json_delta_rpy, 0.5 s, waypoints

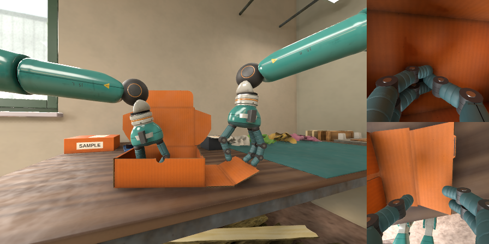R 533 -160 62, 0 13 -99, 2 -99 -13, 45, tips 0 -29 146, 12 28 146, -12 38 148. L 544 78 16, 15 -23 -96, -1 -97 23, 0, tips 0 2 143, 12 -2 144, -12 1 143. Base. Head 0 0. Camera 181 0 162, 100 0 0, 0 -100 0

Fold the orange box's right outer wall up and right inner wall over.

{"right": {"position": {"x": 1.7, "y": 34.8, "z": 14.4}, "rotation": {"roll": -12.5, "pitch": -0.5, "yaw": 0.1}, "grip": 0.22, "thumb": {"thumb_x": 0.0, "thumb_y": -0.8, "thumb_z": -0.2}, "index": {"index_x": 0.0, "index_y": 0.3, "index_z": 0.0}, "middle": {"middle_x": 0.0, "middle_y": -25.6, "middle_z": -5.7}}, "left": {"position": {"x": -1.1, "y": 1.3, "z": -16.8}, "rotation": {"roll": 0.7, "pitch": 0.4, "yaw": 0.2}, "thumb": {"thumb_x": 0.0, "thumb_y": -17.2, "thumb_z": -9.5}, "index": {"index_x": 0.0, "index_y": 11.6, "index_z": -5.9}, "middle": {"middle_x": 0.0, "middle_y": 11.8, "middle_z": -4.8}}, "base": {"forward": 0.0, "left": 0.1, "turn_left": 0.0}}
